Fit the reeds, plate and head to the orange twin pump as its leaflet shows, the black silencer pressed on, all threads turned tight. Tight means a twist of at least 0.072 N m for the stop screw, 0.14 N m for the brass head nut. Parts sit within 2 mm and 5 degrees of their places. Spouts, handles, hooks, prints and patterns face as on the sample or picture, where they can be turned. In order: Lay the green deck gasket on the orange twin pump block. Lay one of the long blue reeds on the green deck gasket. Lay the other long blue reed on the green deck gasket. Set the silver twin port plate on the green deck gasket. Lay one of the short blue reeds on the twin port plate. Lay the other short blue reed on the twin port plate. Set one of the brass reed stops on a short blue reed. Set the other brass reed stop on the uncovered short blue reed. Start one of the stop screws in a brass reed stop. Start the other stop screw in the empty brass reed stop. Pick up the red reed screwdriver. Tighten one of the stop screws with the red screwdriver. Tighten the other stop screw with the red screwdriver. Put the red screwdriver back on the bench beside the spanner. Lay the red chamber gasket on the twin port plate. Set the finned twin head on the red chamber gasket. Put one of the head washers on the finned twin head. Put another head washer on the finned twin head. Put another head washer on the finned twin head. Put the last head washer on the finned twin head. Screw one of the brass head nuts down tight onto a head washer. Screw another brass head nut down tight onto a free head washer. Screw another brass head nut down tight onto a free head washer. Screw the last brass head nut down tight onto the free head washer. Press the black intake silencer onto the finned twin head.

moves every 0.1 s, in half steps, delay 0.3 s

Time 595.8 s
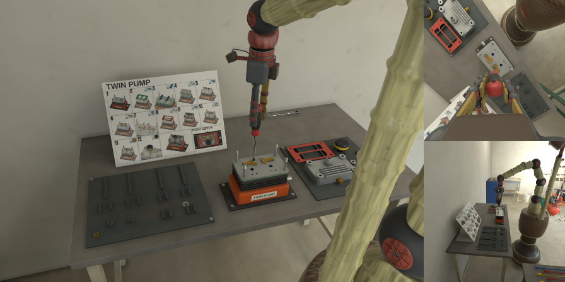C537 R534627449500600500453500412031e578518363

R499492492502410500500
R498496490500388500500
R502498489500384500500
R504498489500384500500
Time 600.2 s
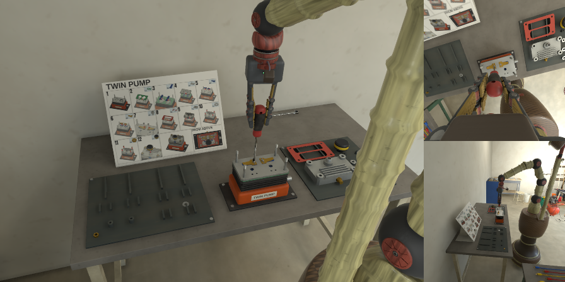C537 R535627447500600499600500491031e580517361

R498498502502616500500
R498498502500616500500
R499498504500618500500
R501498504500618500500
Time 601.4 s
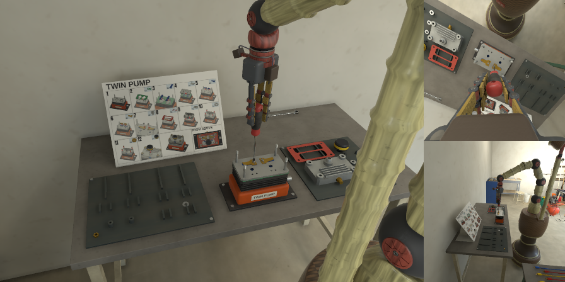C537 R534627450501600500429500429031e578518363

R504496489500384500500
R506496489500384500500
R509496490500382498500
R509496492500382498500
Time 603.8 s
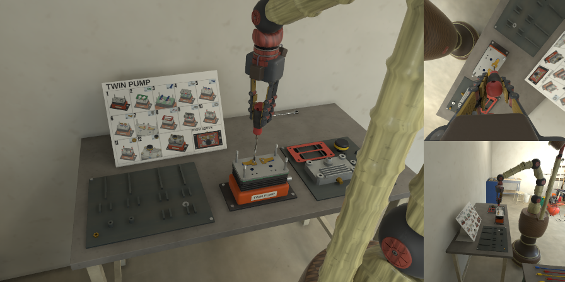C537 R537627451501600500423501564031e579518363

R502502500500508502500
R503502495502548502500
R505500493502592502500
R505498493502612502500
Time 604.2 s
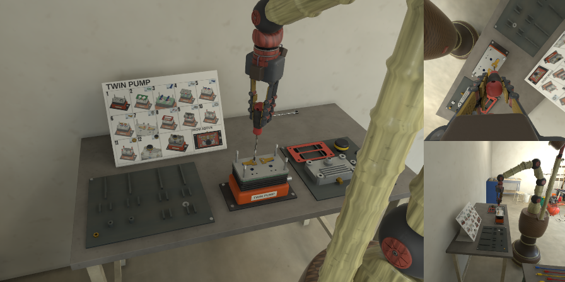C537 R537627450501600500423500563031e579517363

R503498493502618502500
R501498494502618502500
R501498494502616502500
R501498494503616504500
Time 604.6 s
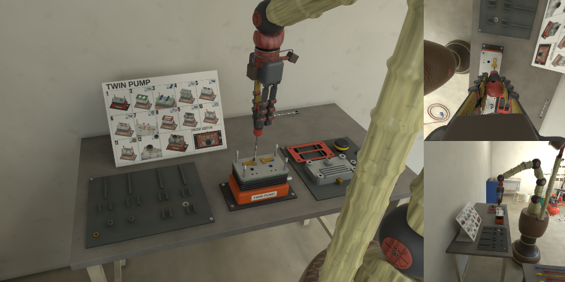C537 R537627449500600500469500595031e579517362

R499498494503618504500
R499498494502618502500
R497498496502618502500
R497498496502618502500
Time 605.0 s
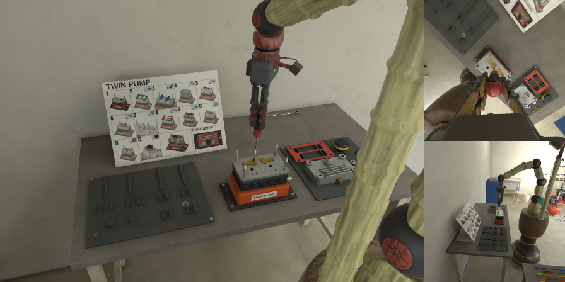C537 R537627448501600500543500590031e580517362

R497498496502618502500
R498498498502616502500
R498498498502616502500
R498498500502616500500
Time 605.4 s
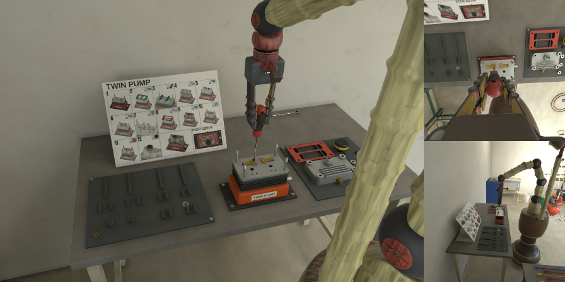C537 R536627447500600500599500513031e580517361

R498498502502616500500
R498498502502618500500
R498498502502618500500
R499498504502616502500
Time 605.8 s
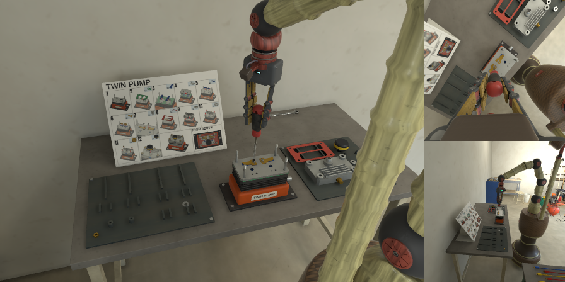C537 R534627447500600500574500432031e579517361

R501498504500616502500
R501498506500618502500
R501498506500610502500
R501494504502568502500
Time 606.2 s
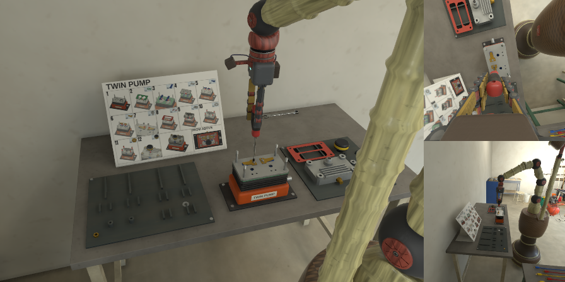C537 R534628448500600500495500400031e579517362

R500492500502516502500
R499490496502456502500
R499492492500408502500
R502496489500388500500
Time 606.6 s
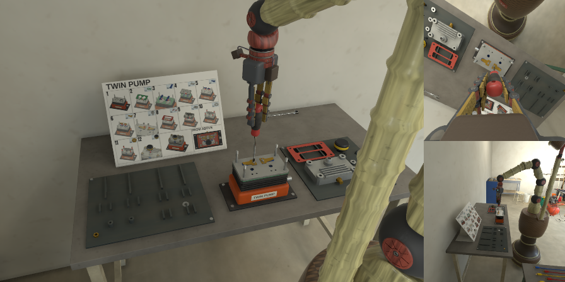C537 R534628450501600500430501429031e578518364

R504498489500384498500
R504498489500384498500
R506496489500384500500
R509496490500382500500
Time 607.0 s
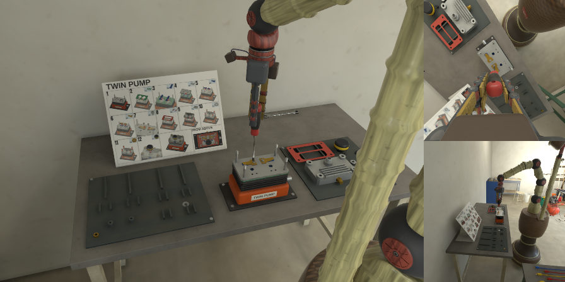C537 R533627449500600501467501406031e579517362

R509496492500382498500
R509496494500382498500
R512496496500382498500
R512496498500384498500
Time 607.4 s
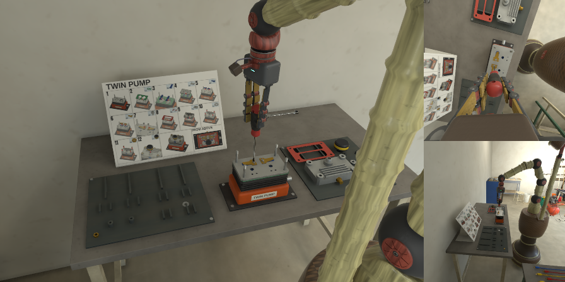C537 R534627447500600501551501414031e580517360

R512496500500384498500
R511496502500382498500
R511496504500382500500
R509496505500382500500
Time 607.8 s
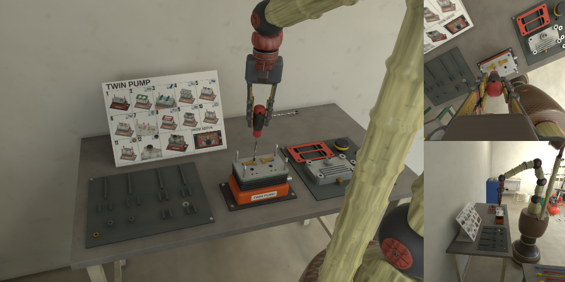C537 R536627447500600501600500496031e580517360

R507496505500384498500
R503496506502384498500
R501498508502382500500
R501496508500382500500
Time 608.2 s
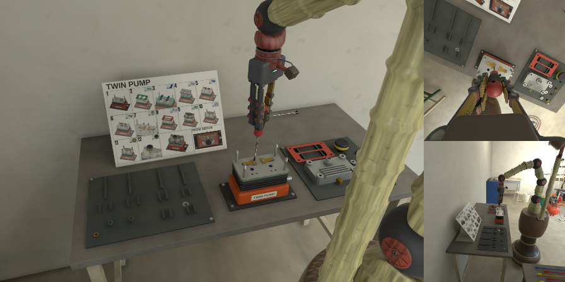C537 R537627448500600500567500575031e580517360

R501496506500382500500
R497496505502382500500
R496496503502390500500
R498496502502432500500
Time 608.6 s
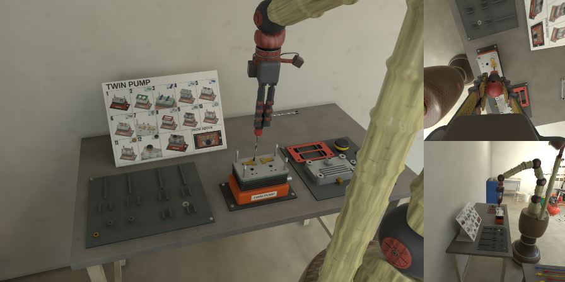C537 R537627449500600500485500599031e580517362

R502498500500476500500
hold
hold
R501494496
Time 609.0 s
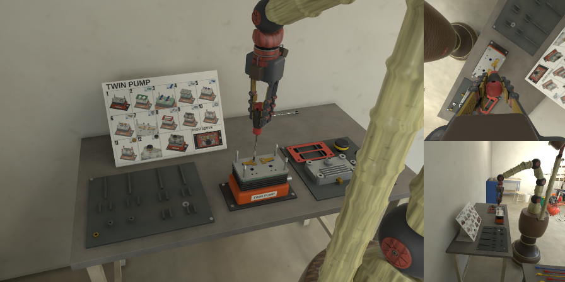C537 R536627451500600501423500564031e579517363

R501492496500500500500
hold
R504496497
R504502497
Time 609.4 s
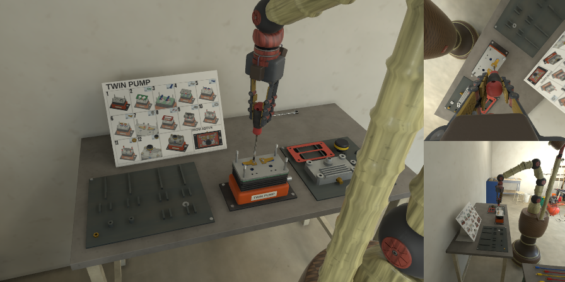C537 R536627451500600501422500563031e579517363

R504506497500508500500
R503506495500544500500
R503500493500586502500
R503498491500606502500
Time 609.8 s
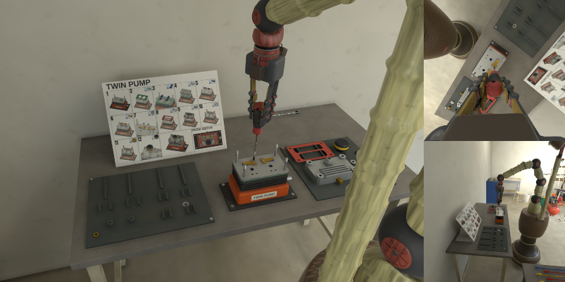C537 R536627450500600501422500562031e579517362

R503498491500610502500
R503498493500610502500
R503498493501610504500
R503498493501610504500
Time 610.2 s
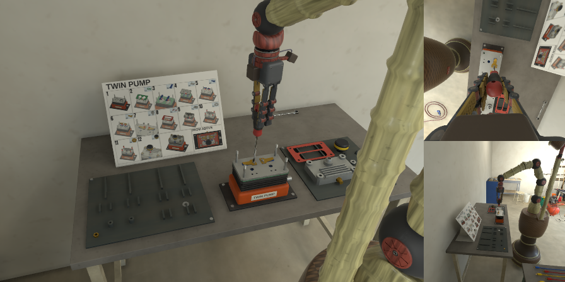C537 R537628449501600500465500593031e579517362

R501498494500610502500
R501498494500610502500
R501500492502608502500
R498500490502608502500
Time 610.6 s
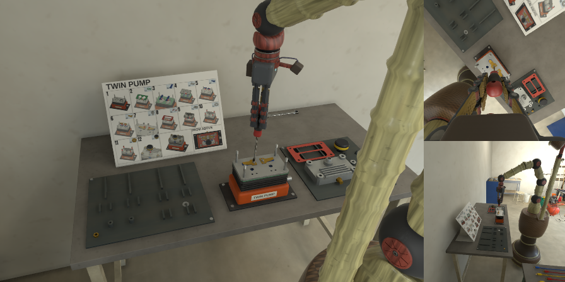C537 R537628448501600500535500594031e580517361

R498500490502606500500
R499500494500584500500
R500498498498558500500
R500500500498546500500
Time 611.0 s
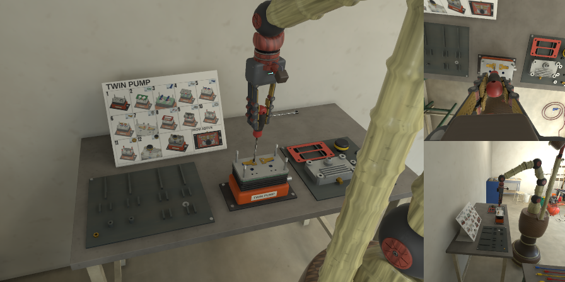C537 R536628447500600501596500529031e580517360

R502500500500546500500
R502500498500546500500
R502500498500544500500
R502500500500544500500
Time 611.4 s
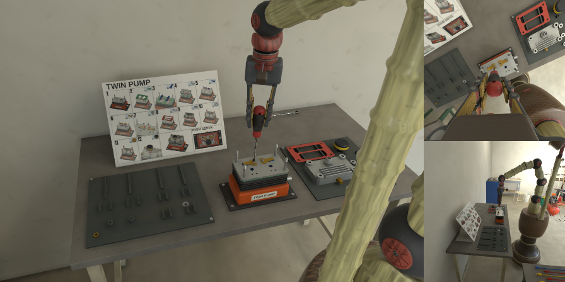C537 R535628447500600500598500478031e580517360

R502500500500544500500
R502500500500544498500
R500500500500544498500
R502500498500544498500
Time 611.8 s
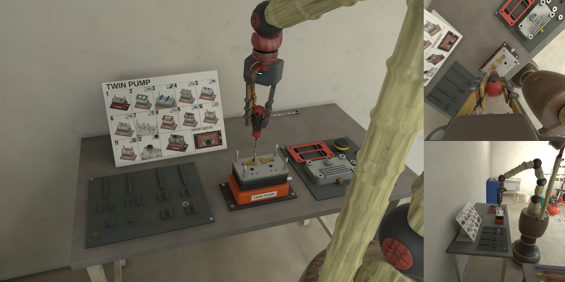C537 R535628447499600500585501447031e580517361

R502500498500544500500
R502500498500544500500
R502500498500546498500
R502500500500546498500
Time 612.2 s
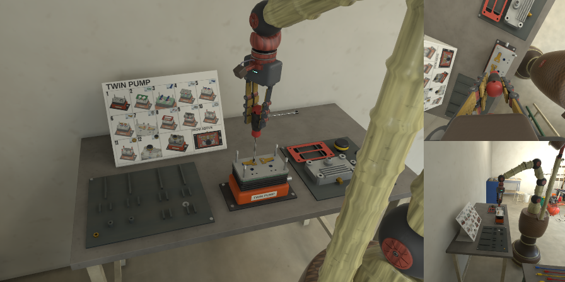C537 R534628447500600500562500422031e579517361

R502500500500544500500
R504500499500544500500
R502500500500542498500
R502500498500532498500
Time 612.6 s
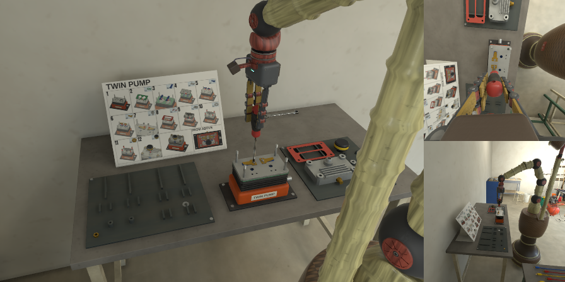C537 R534628448500600501536501407031e579517361

R502500498500522498500
R504500497500516500500
R504500497498516500500
R502496498500500500500
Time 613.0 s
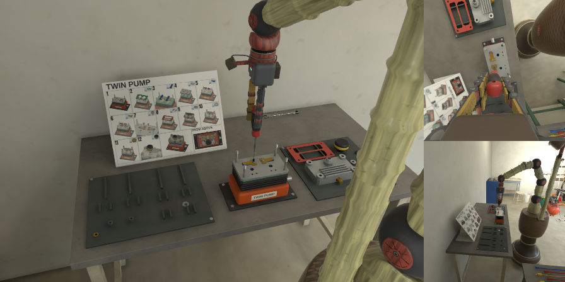C537 R534628448500600501504501400031e579517362

R502496498
hold
hold
hold
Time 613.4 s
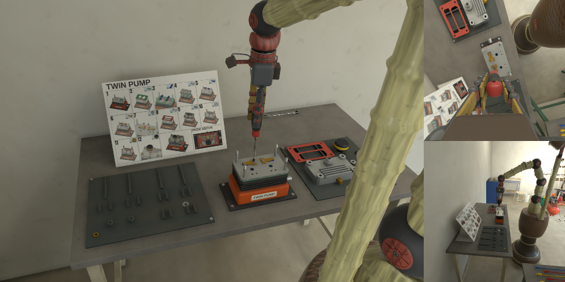C537 R534628448500600501496501400031e579517361

hold
R504488497
R504476497
R502458500
R505450507
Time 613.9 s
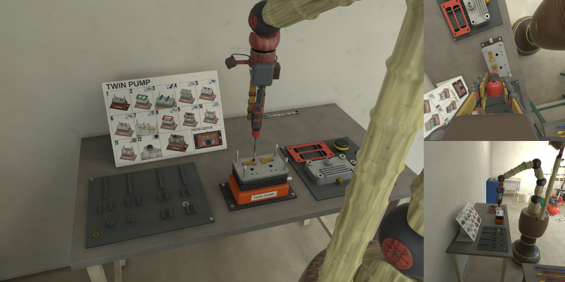C537 R534628448500600501497501400031e579517361

R517470540501494496500
R531500574505488491500
R536522593504486489500
R536528593506486489500
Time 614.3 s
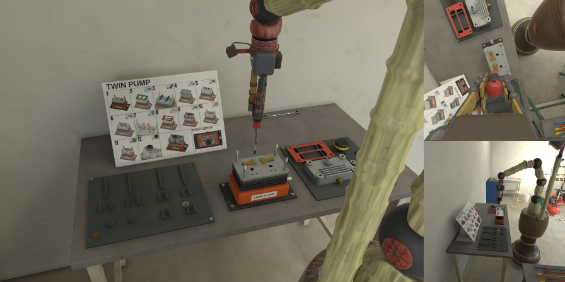C537 R534620449500600501498501400031e580516360

R538528591506486489500
R537526589506484489500
R537528589506484489500
R538530591506486489500
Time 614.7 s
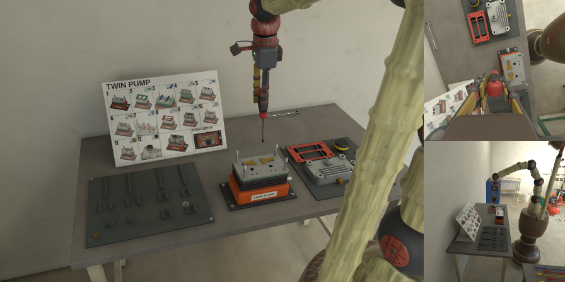C537 R541625470508600504509503400031e576520373

R538528593506486489500
R536528593506486489500
R536528591506486487500
R538528591506486487500
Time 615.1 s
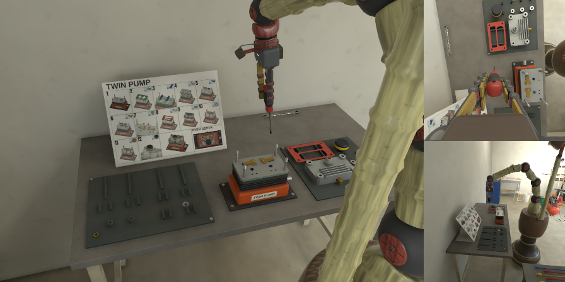C537 R549632490515599508520505402031e573527388

R538528593504484487500
R538528593504484489500
R536528591504486489500
R536528591504486487500
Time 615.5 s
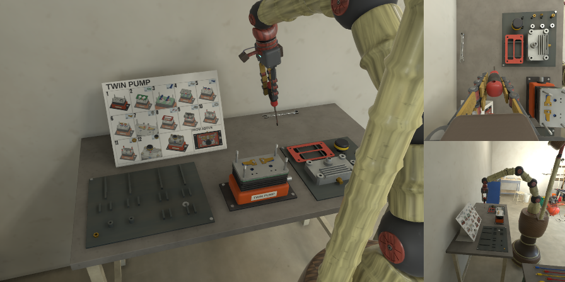C537 R556638508522597511529505404031e571537404

R536528593504486487500
R535530589504486487500
R531530576504488489500
R524532559505490491500
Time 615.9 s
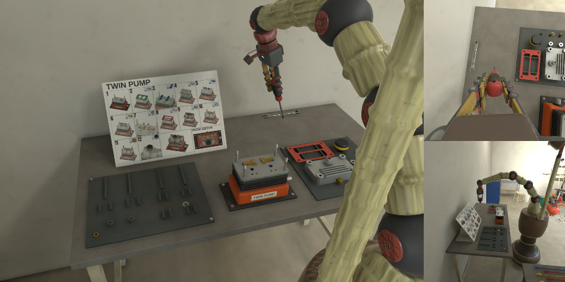C537 R564645531530594515541502409031e570551419

R515528532503494493500
R506522511
R502510500
hold
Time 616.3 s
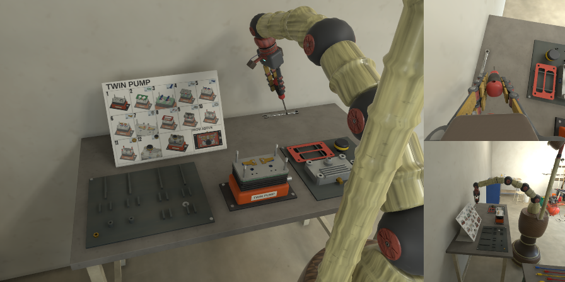C537 R570653546535592519548500412031e569567431

hold
hold
R502504498
R504510497
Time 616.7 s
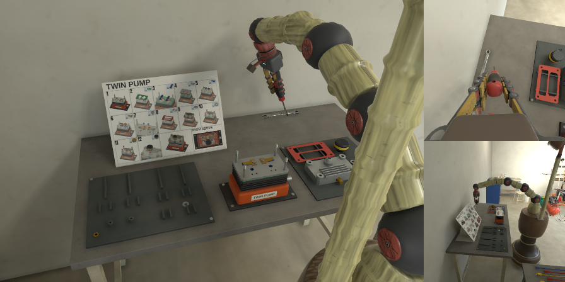C537 R570656547536591519548500412031e569570432

R504512497
R501512496500500502508
R492512491499500504500
R481514485495500509500
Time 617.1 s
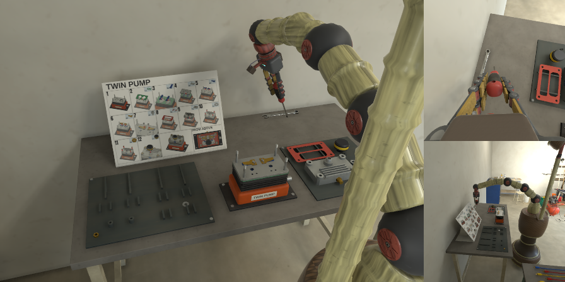C537 R570658547536591519548500412031e569570433

R472518480494500511500
R465526475492500513500
R468530477492500513500
R470532481492500515500
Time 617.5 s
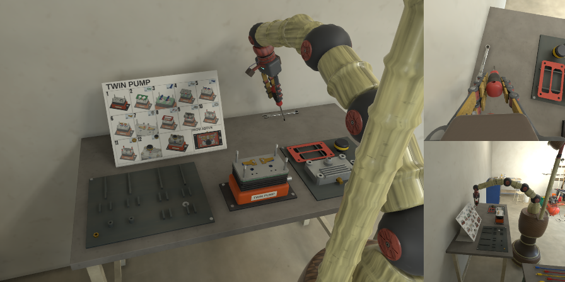C537 R567661545532593518548500412032e569571433

R474534480492500515500
R477536482492500515500
R477538484492500515500
R479540485492500513500
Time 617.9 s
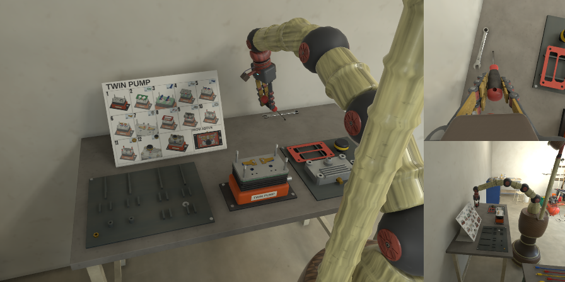C537 R560669541523597512548500412031e568572433

R484542487492500513500
R486542488494500513500
R490538489494500513500
R492536491494500513500
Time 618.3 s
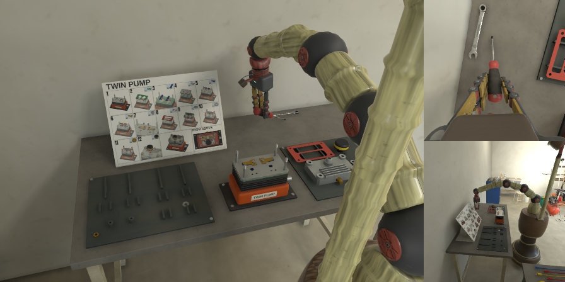C537 R554678538513599506548499412031e568576435

R495530495496500511500
R497522496497500509500
R499518496497500507500
R501514496497500505500
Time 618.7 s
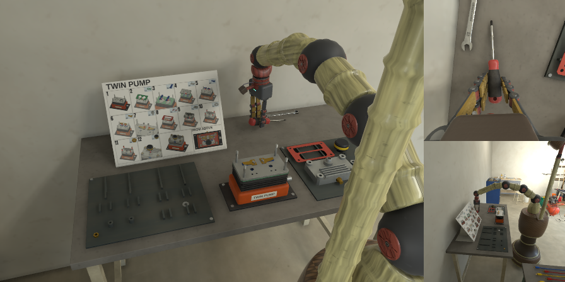C537 R552687537504600502548500412031e570581437

R501506496
R501500496500500502500
hold
hold
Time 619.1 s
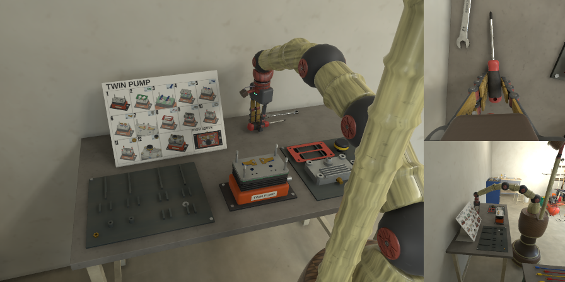C537 R551691536500600499548500412031e571585439

hold
hold
R502496498500500500519
hold
hold
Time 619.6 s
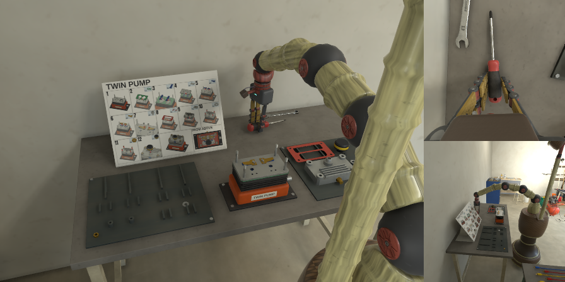C537 R551692536499600500548500412031e571584439

hold
hold
hold
hold
hold
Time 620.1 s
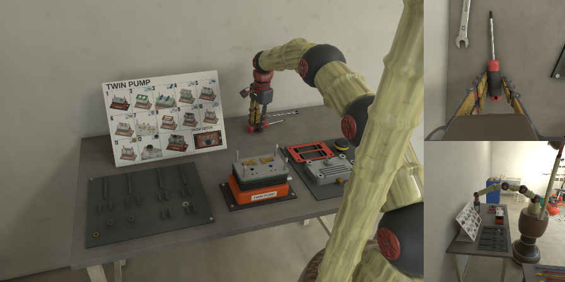C537 R551692536499600500548500412041e571585439

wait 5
R501494496
hold
hold
hold
R504486497
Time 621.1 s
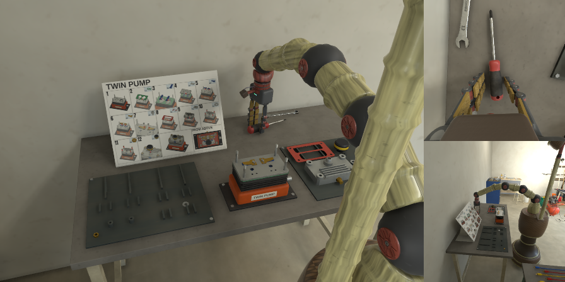C537 R551692536499600500548500412050e571584439

R504470497
R509446492
R517432483500502500540
R540442463500506500540
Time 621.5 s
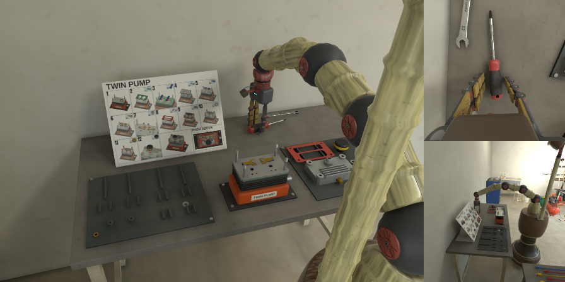C537 R551690536499600500548500412050e571584439

R563466443500510500540
R576486433500512500540
R576496431500512500540
R574500431498512500540
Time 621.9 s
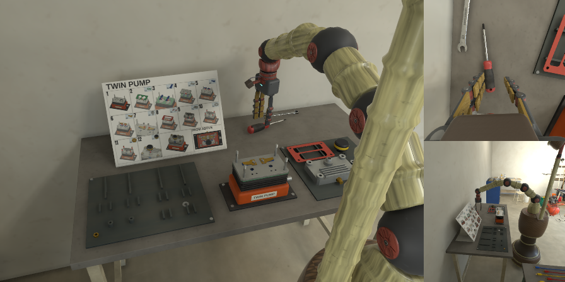C537 R557679531499600500546500411050e574573434

R574500431498512500540
R576500431498512498537
R576500431498512498500
R576500431500512498500
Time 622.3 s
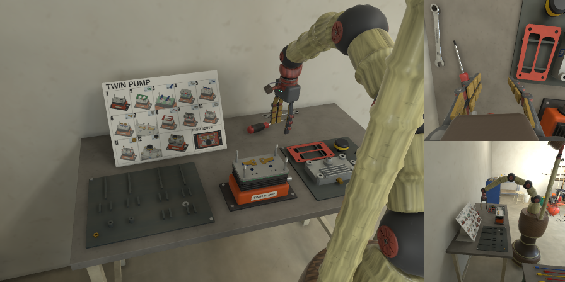C537 R573678516499600501537501407073e582558425

R572504433500510500500
R556516448500508500500
R537528465498506498500
R519532481
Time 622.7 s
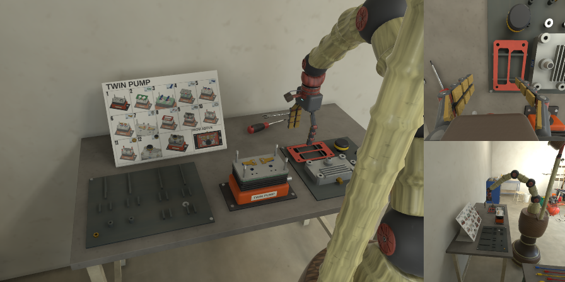C537 R589679501499600501529501404106e590549416

R507524493
R502510498
R500500498
hold
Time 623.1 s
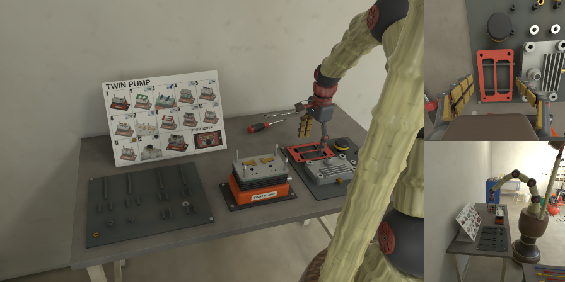C537 R596685495499600500525500403105e594548413

hold
hold
hold
hold
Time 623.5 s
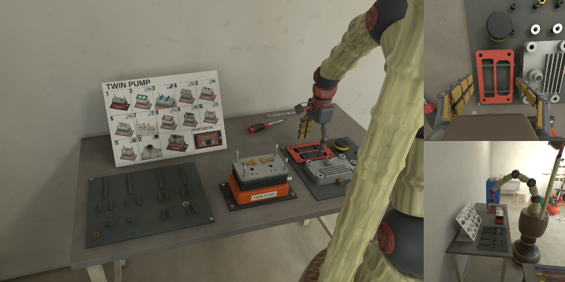C537 R596687495500600500525500403105e594549414

R498498498
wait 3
R502506498
R503514495500502500500
R501520494
R499516496
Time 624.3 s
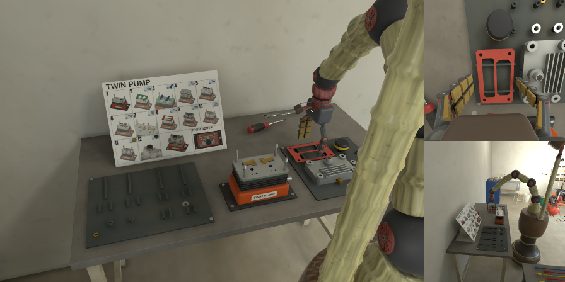C537 R596687495500600500525500403105e594549414

R500508498
hold
hold
R502496498502500500486
